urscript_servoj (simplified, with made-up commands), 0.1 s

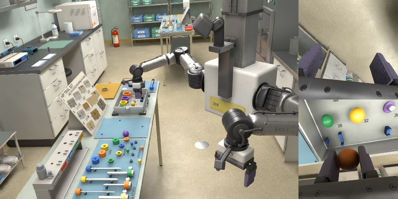R joints 84 127 -92 112 91 -82 29, 143 -668 97, 0 0 -100, -70 -71 0, 38. L joints 116 57 -104 95 105 -97 37, 525 358 264, 0 0 -100, 0 -100 0, 94. Torso joints 293. Base. Camera 1147 779 864, -55 -73 -42, -77 63 -8
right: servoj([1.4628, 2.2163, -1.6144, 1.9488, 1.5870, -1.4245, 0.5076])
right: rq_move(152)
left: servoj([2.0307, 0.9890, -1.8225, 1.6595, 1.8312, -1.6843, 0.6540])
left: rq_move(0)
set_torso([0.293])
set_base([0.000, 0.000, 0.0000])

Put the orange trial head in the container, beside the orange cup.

right: servoj([1.4521, 2.2177, -1.6182, 1.7774, 1.6095, -1.4146, 0.3340])
right: rq_move(178)
set_base([0.000, 0.000, -0.0002])
